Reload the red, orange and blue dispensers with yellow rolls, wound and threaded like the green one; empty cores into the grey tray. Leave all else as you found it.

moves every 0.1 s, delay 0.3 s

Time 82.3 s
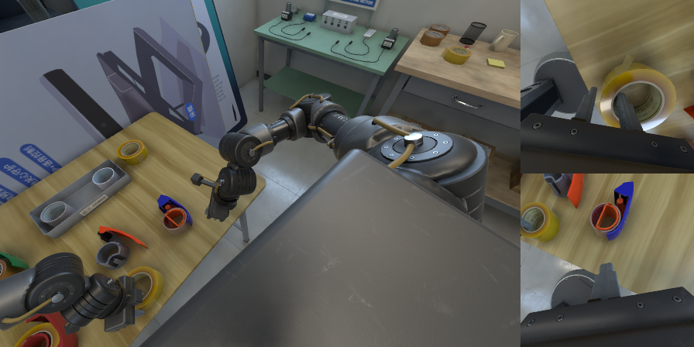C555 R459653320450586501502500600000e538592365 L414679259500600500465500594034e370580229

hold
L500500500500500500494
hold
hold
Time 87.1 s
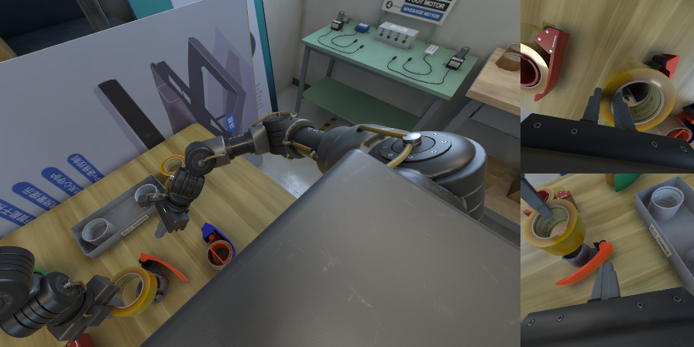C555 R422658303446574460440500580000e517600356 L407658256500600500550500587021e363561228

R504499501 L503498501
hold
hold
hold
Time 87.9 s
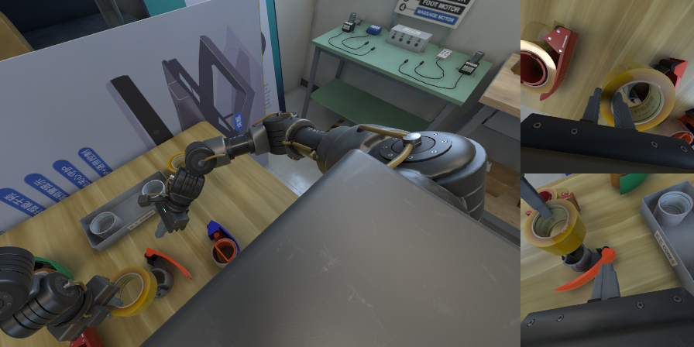C555 R423658303447574460440500580000e517600355 L408658256500600500550500587021e364561225

L502500502
L505501505
L509503510500501500500
L512505514500502500500
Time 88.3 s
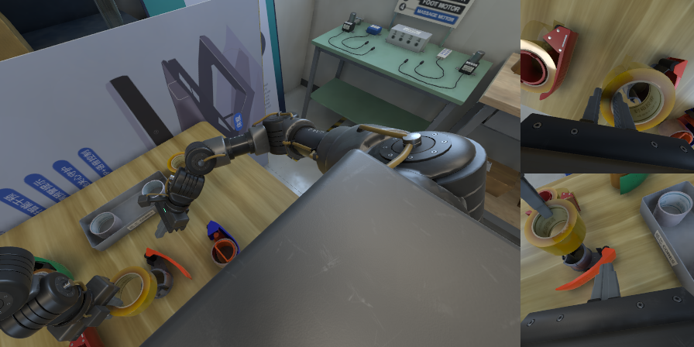C555 R423658303446574460440500580000e517600355 L408658256500600500549500587021e363561225

L514507515501503500500
L512507513
L508507509501501499500
L505507505
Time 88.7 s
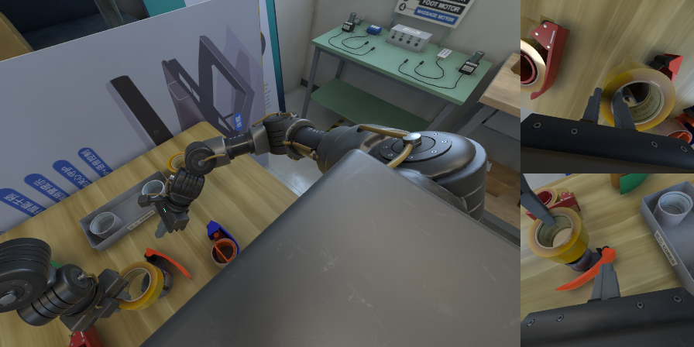C555 R423658303446574460440500580000e517600355 L411660259500600500551500586021e366563230

L502508502
L501508501
L500508500
L500509499
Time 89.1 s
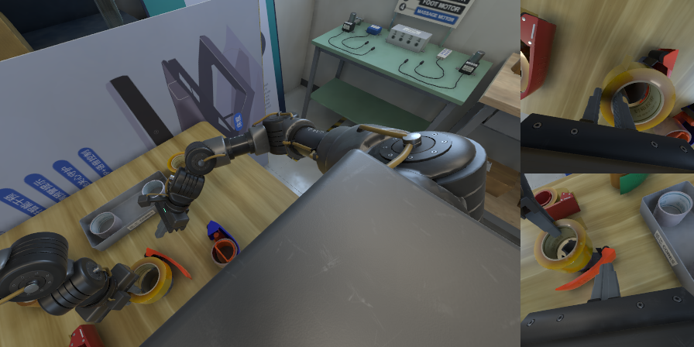C555 R423658303446574460440500580000e517600355 L415663264500600500552500585021e369566234

L500512499
L500512500
L500512500
L500511500
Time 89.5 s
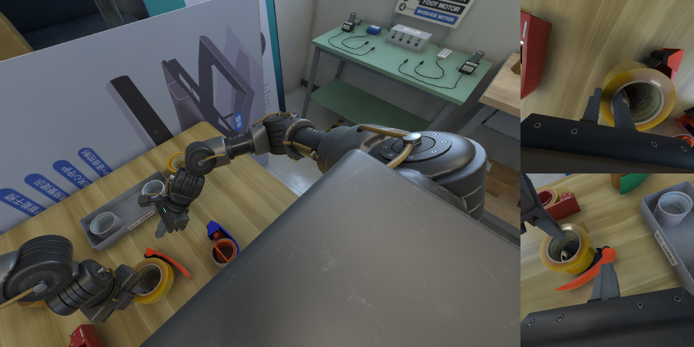C555 R423658303446574460440500580000e517600355 L415667264501600501552499585021e369569234

L500508500
L500504500499500501512
L500502500
L500502500500500500500
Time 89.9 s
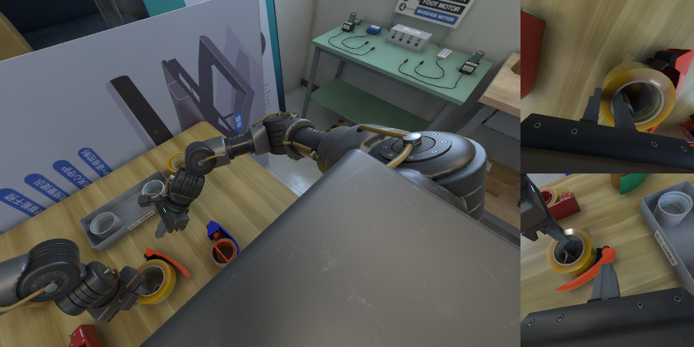C555 R423658303446574460440500580000e517600355 L415672264501600500552499585021e370573234

hold
hold
hold
hold
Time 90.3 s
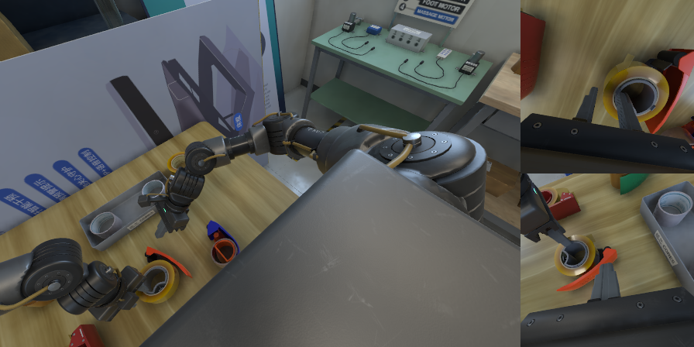C555 R423658303446574460440500580000e516600355 L414672264500600500552500585033e370574234

L500500499
L499497499501501501494
L496492499506503504500
R500501499500501500500 L494487500511505507500
R500503495499503501500 L492484499515507510494e493492491
R500506491499506503500 L491485499517509511500
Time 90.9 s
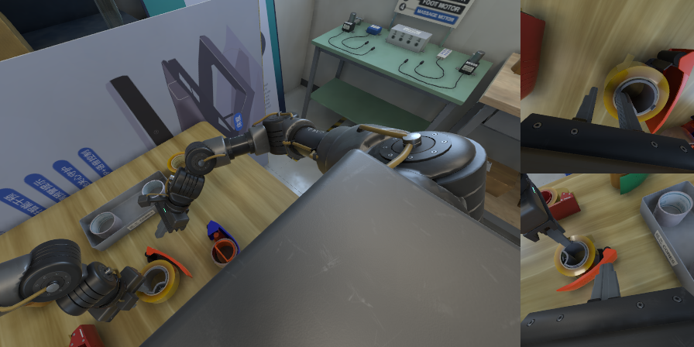C555 R423658303446574460440500580000e517600355 L414672264500600501553499585033e370573234

R501510488498510504500 L492488499514507510494
R501514485498513505500 L495493499510505507500
R501516482497515506500
R501517483497515506500 L499499500502501501500
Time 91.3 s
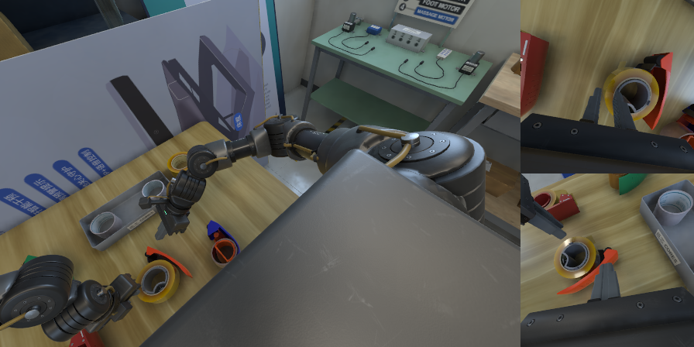C555 R423659302444573461443500582000e518602354 L411666263488597520561491578021e367571230

R501516485497513505500
R501515489498509504500
R501514494499506502500
R500513497500503501500
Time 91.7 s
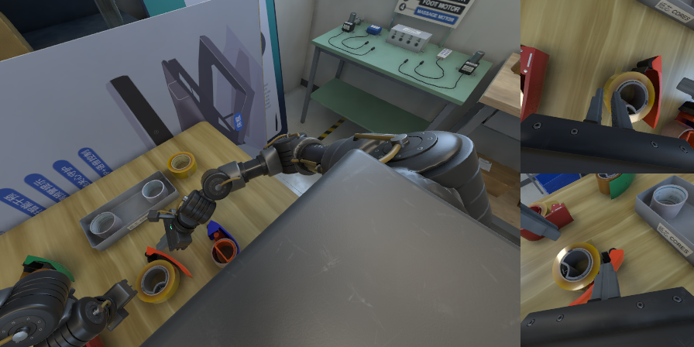C555 R423665295432567471460500592000e526614347 L410664263484594530565488575015e366572227

R500511499
R500509499
R501509500
R502511501
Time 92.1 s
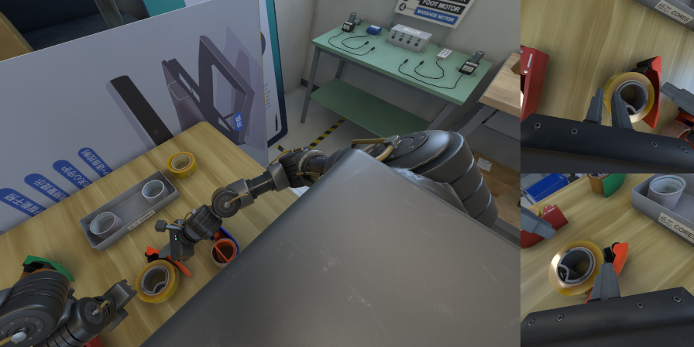C555 R423671292427565476469500595000e529620341 L410664263484594530565488575015e366572227

hold
hold
R502511501
hold
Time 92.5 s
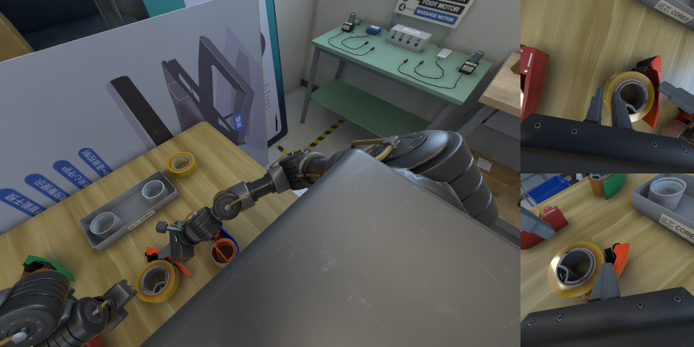C555 R422672292426563476469500595000e529621341 L410664264483594530565488575015e366572227

hold
hold
hold
L498501502
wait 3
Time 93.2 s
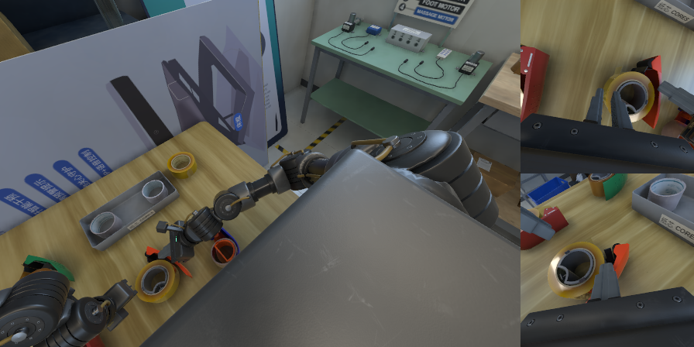C555 R422672292426562476469500595000e530621340 L410664263483594530565488575015e366572227

L498501503498500499500
L497503507497501498500
L494506513494502497500
L491508517491503496500
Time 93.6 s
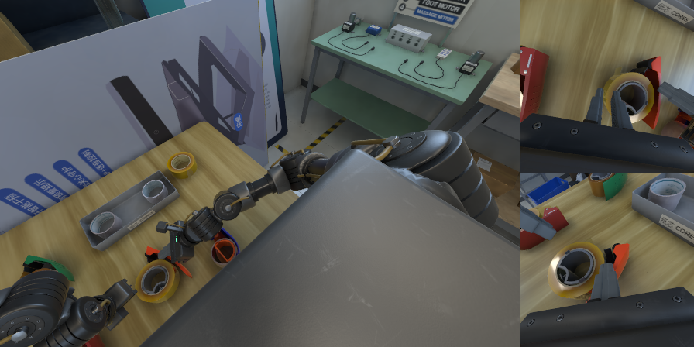C555 R422672292426562476469500595000e530621340 L409664264483594530565488575015e366572227

L489509522488504494500
L489510523486504493500
L489511523487504493500
L490511520488503494500
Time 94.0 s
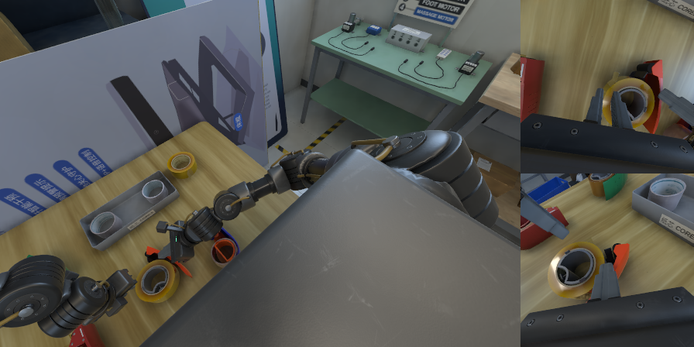C555 R422672292426562476469500595000e530621340 L407667269489597521567492574015e366571228

L493511516491502496500
L495511511495502497500
L497512505498501499500
L498513502
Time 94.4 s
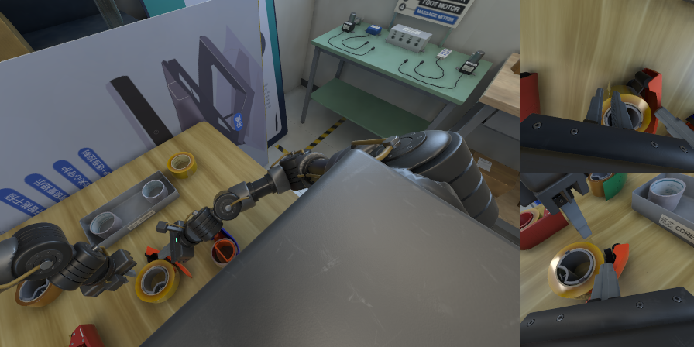C555 R422672292426562476469500595000e530621340 L403671277498600503570499571015e369570235

L500513501
L499510501500500500500
L499507500
L499505500
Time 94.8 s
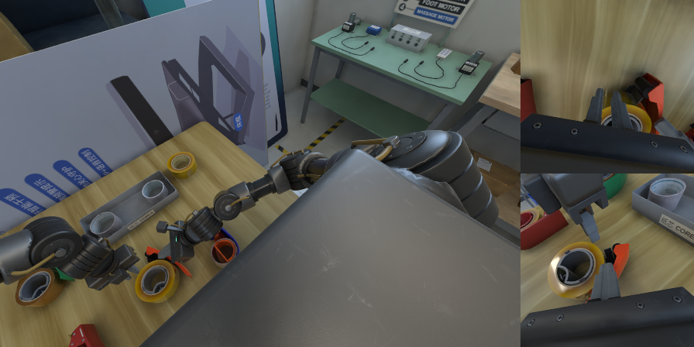C555 R422672292426562476469500595000e530621340 L402676279500600500571500570015e372572239

hold
hold
hold
L499501501500500500485
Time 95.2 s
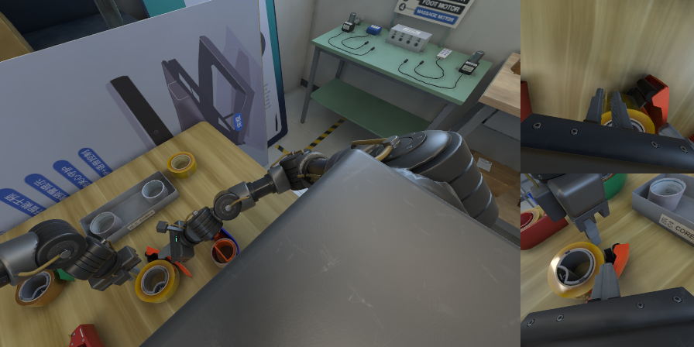C555 R422672292426562476469500595000e530621340 L402679279500600500571500570015e373575239

hold
hold
hold
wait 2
L499500501
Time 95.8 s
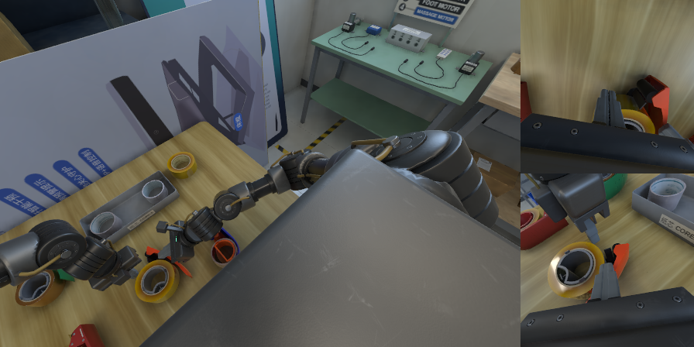C555 R422672292426562476469500595000e530621340 L402679279500600500571500570000e373575239

L497500502
L495501506
L492501510500499500500e503496507
L491501516500497500500
L488500521500496500500
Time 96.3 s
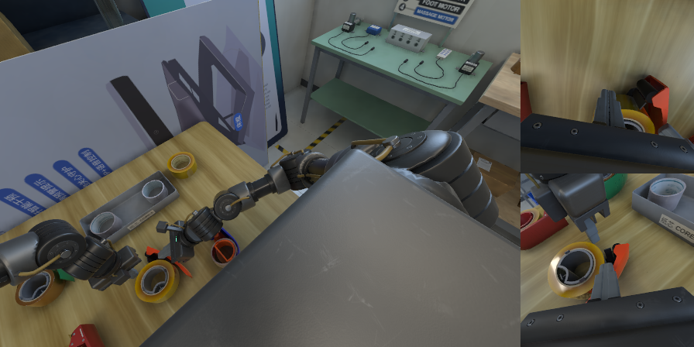C555 R422672292426562476469500595000e530621340 L402679280500600500571500570000e373575239

L487500526499495500500
L486500529500494500500
L486501532500494500500
L486501532500494500500
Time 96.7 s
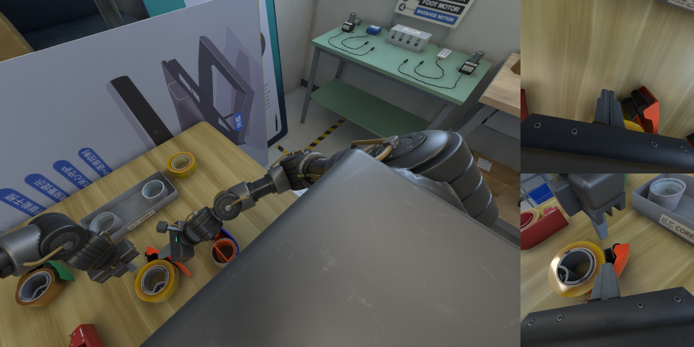C555 R422672292426562476469500595000e530621340 L398679285500600500569500572000e374574242

L487500532500494500500
L487500529501494501500
L489501524501495501500
L491501518500497501500
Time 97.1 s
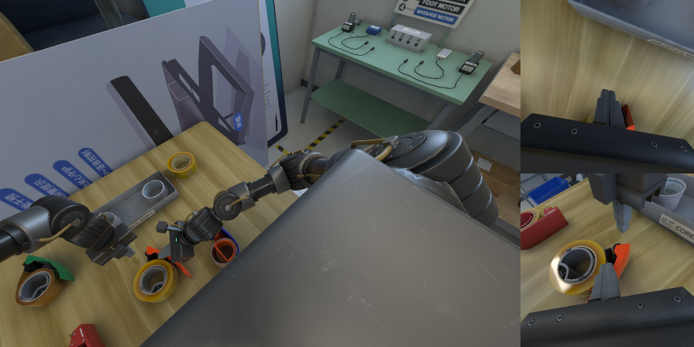C555 R422672292426562476469500595000e530621340 L393679297500600499563501578000e380574250

L496501509500497500500
L500501502500497500500
L504501494500495500500
L507501489500493500500
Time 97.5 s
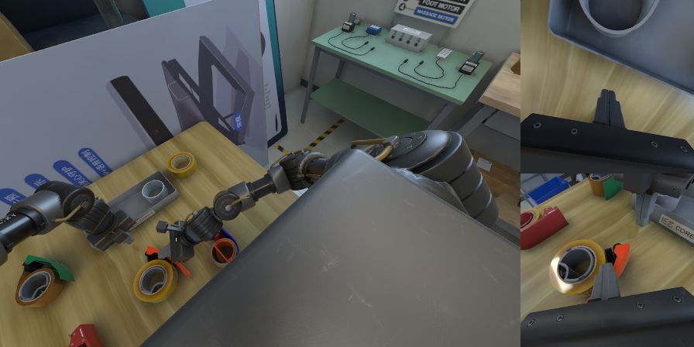C555 R422672292426562476469500595000e530621340 L389679306499600499558501582000e387575256

L510501484501491500500
L512501482501490500500
L513501480500489500500
L513501480499489500500
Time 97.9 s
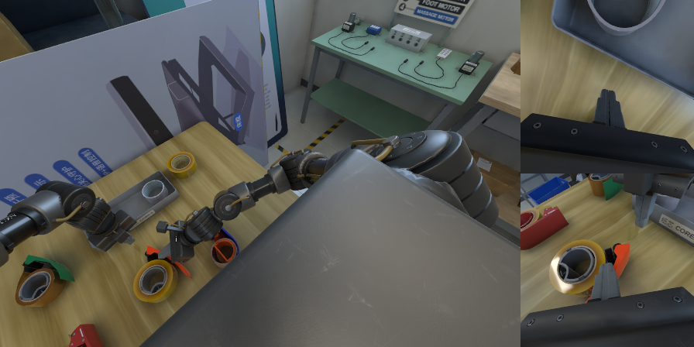C555 R422672292426562476469500595000e530621340 L390679305499600499552501586000e385576255

L513501482499491500500
L513501487500493500500
L511501491500495500500
L509501494
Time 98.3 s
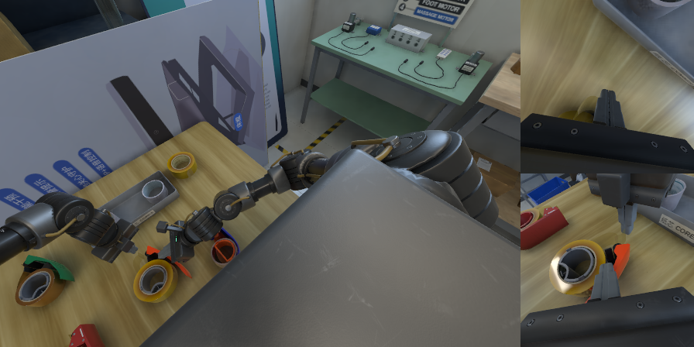C555 R422672292426562476469500595000e530621340 L396679297499600500539501592000e380577248

L506501497
L503501499
L501501501
hold
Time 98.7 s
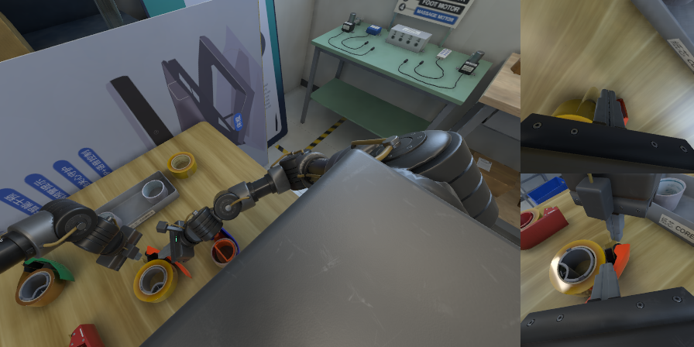C555 R422672292426562476469500595000e530621340 L401679292499600500532500595000e379579246

hold
hold
hold
L501501501
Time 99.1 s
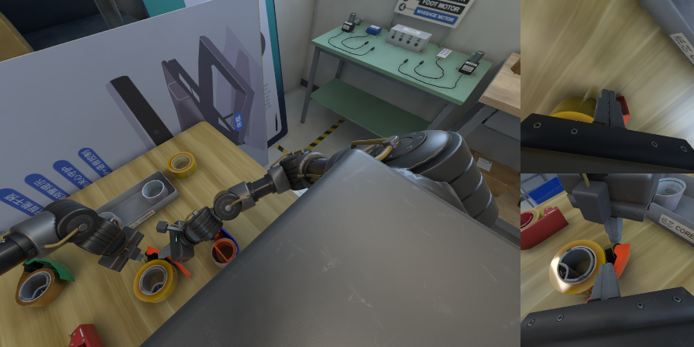C555 R422672292426562476469500595000e530621340 L402679292499600500532501595000e379579246

L502501502
L503501503
L503501503500501499500
L503501503
L502501502
L502500502
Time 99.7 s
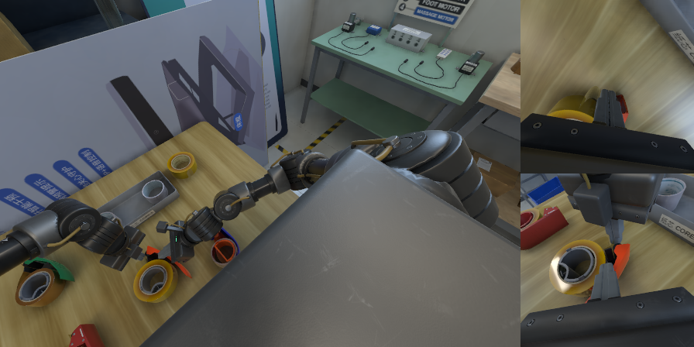C555 R422672292426562476469500595000e530621340 L403679293499600500532501595000e379579246

hold
hold
hold
L500501501500500500513
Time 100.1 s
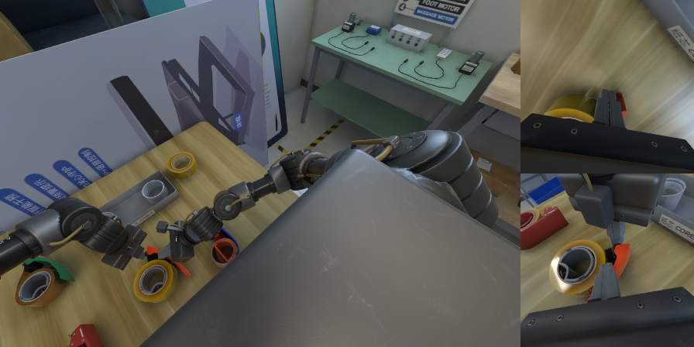C555 R422672292426562476469500595000e530621340 L404679293499600500532500595000e380579247

hold
hold
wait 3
L500500500
hold
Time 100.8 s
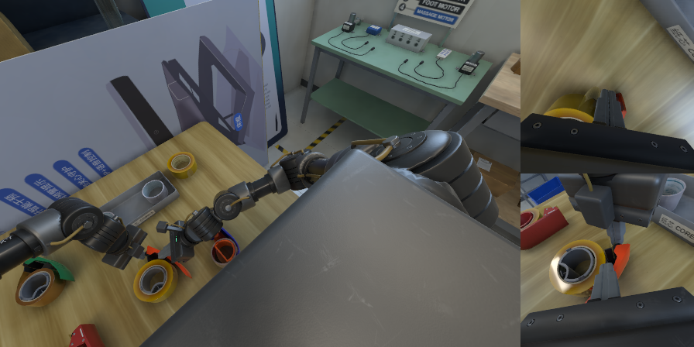C555 R422672292426562476469500595000e530621340 L404679293499600500533500594000e380579247

hold
hold
L498500501e500496502
L496499502
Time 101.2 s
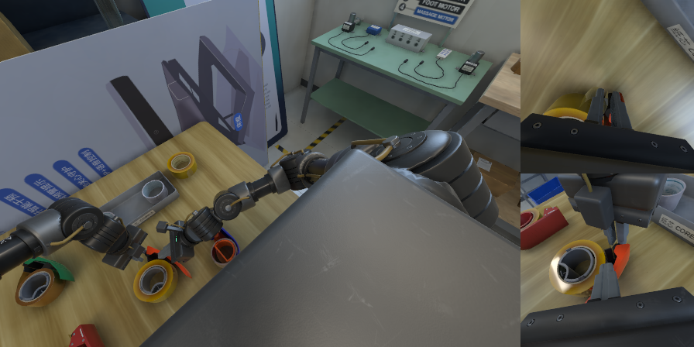C555 R422672292426562476469500595000e530621340 L404679293499600500532500595013e380579247

L493498502
L490498501
L488497496
L489497490
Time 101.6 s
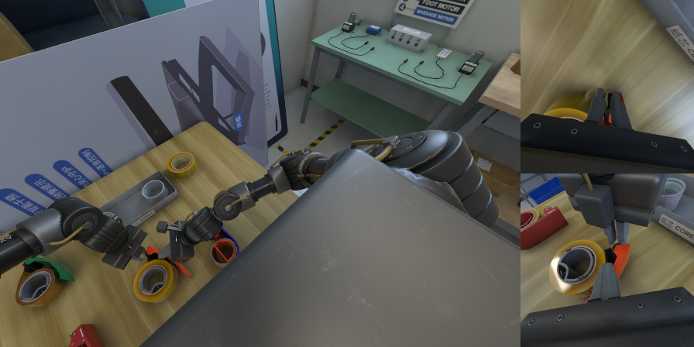C555 R422672292426562476469500595000e530621340 L403679294499600500533500595013e380578248

L492498482500497500500
L494500476500494500500
L499502473500490499500
L502502474500487499500
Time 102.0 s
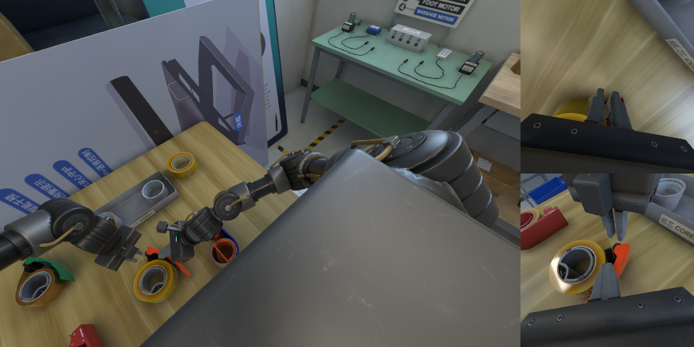C555 R422672292426562476469500595000e530621340 L400677292499600500533500595013e378577245

L506503479500488499500
L509502485500492500500
L510502492499495500500
L510501498
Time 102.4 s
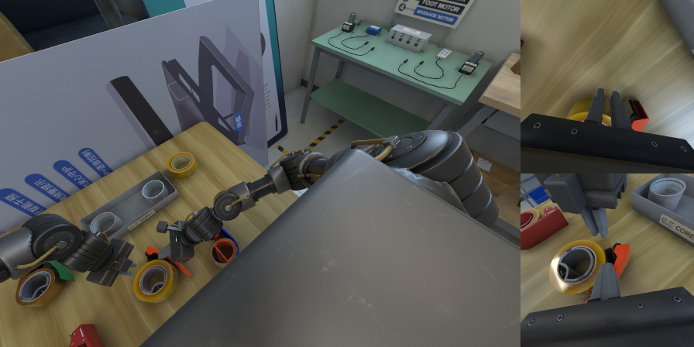C555 R422672292426562476469500595000e530621340 L399677282500600500520500598013e372578236

L510501502
L509501503
L509501504
L508501503
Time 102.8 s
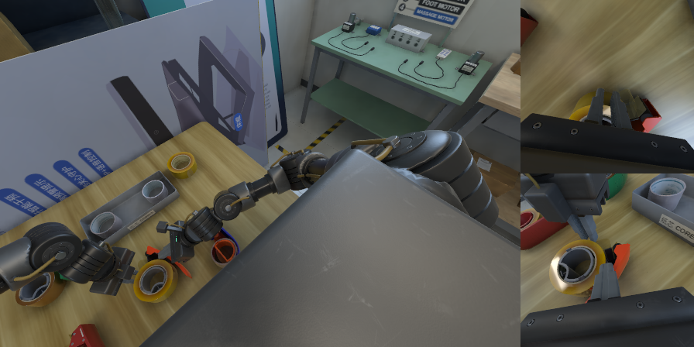C555 R422672292426562476469500595000e530621340 L403678277500600500512500599013e372580234

L506501503
L504501502
hold
hold
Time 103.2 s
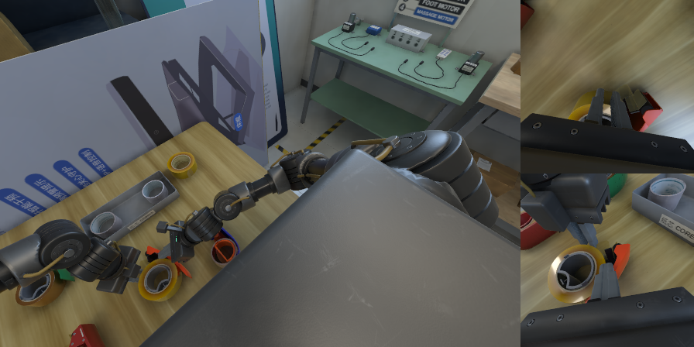C555 R422672292426562476469500595000e530621340 L407678278500600500512500599013e373581237

R502508501 L500500501
R502506501 L499498502
R502500502 L497491502
R502493503501499498500 L496483501
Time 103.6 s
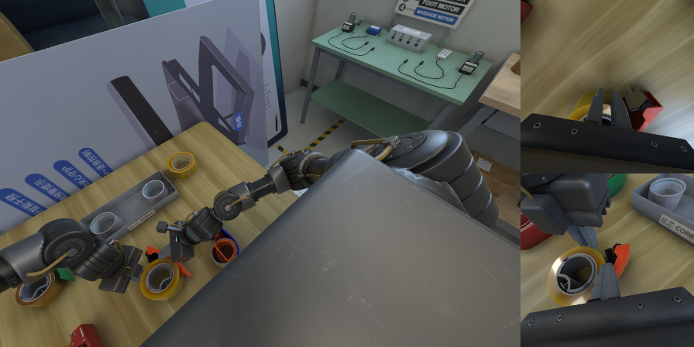C555 R422672292426562476469500595000e530621340 L408678279499600500512500599013e374581237

R501485507501495497500 L497475501501497499500
R500479511501491497500 L502472501501492498540
R500479520503485495500 L509475502501484496540e494486498
R501482527504480494500 L515481502501476494540e495487499
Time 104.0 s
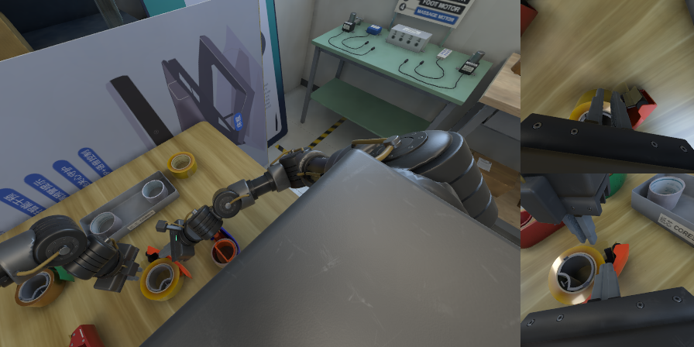C555 R423670292427564476468500595000e530620341 L407673278500600500512500599013e373578236

R502484531503479493500 L521488503501469492540e496491498
R503486528503480494500 L525493503502465490540e497502493
R502489520502484495500 L527495504504462490540e497511488
R501493512501490496500 L526495504505462491537e498515487
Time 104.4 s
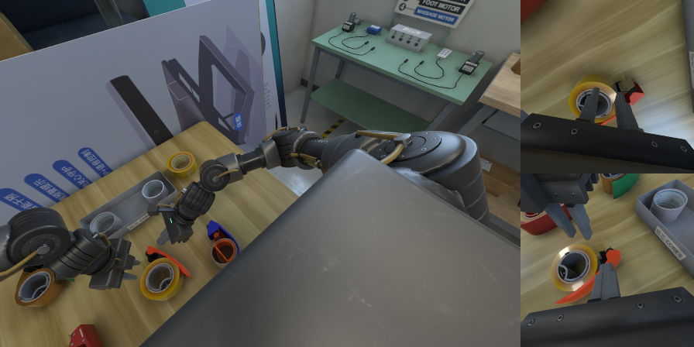C555 R423662301438570464448498586000e524609351 L411663279506600503486498599034e370572235

R501497505501495498500 L526495504506461492500e499516488
L526495505507462492500e501517490
R501500501 L523495505507465493500
L519496505506470495500
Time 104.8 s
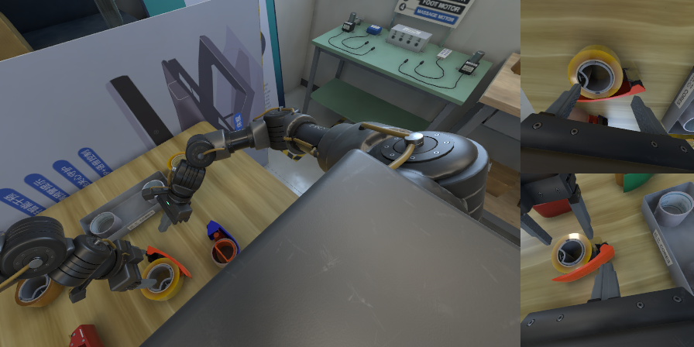C555 R424658308450574455433500574000e517597357 L421661281515598514438498578092e370575232

L514497503504478496500
L509498502503486497500
L504499501502493499500
hold
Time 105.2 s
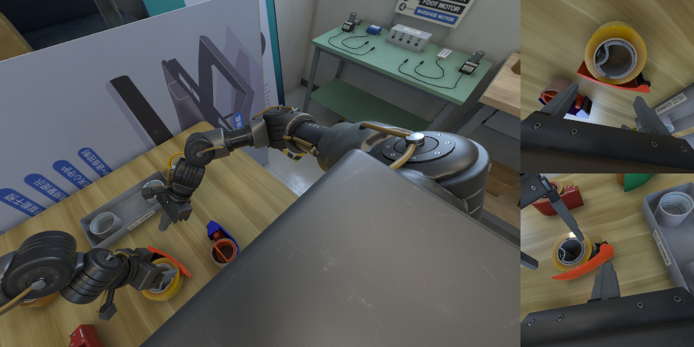C555 R424658309451574455432500574000e517596358 L430659283513595529409499542093e370581230

L500500500500500500500
hold
hold
B495500500
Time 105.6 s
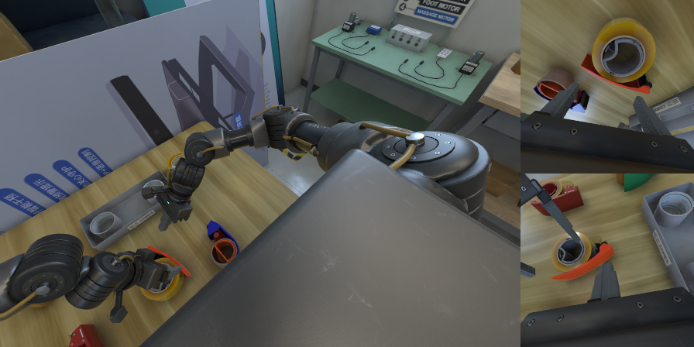C555 R424658309451574455432500574000e517596358 L432659283511594532406500533093e372583230

B483500500
B468500500
B459500500
B460500500
